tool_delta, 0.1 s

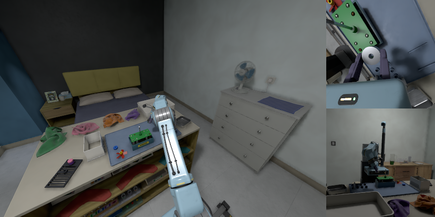R -113 550 768, -49 87 -8, -15 1 99, 39. Base. Camera 728, 0 50 86, 100 0 0

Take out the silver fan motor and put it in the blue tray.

R464519514491500514490 B500500500
